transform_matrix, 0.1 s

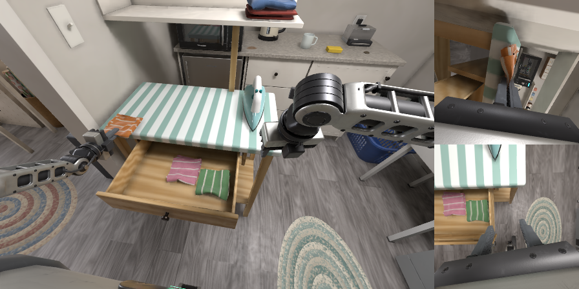R 408 -102 1018, 30 0 -95, 18 -98 5, 54. L 542 511 874, 98 1 -22, 22 0 98, 3. Base. Head 9 49. Camera 117 12 1355, 65 10 -75, 15 -99 0
right matrix: 0.936 0.181 0.303 0.408 0.188 -0.982 0.005 -0.102 0.299 0.053 -0.953 1.018; gripper: 0.054
left matrix: -0.006 0.221 0.975 0.542 1.000 0.003 0.006 0.511 -0.002 0.975 -0.221 0.874; gripper: 0.003
base: 0.000 0.000 0.000
head: 0.151 0.850

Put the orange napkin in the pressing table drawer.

left matrix: -0.006 0.222 0.975 0.540 1.000 0.003 0.005 0.510 -0.001 0.975 -0.222 0.868; gripper: 0.001
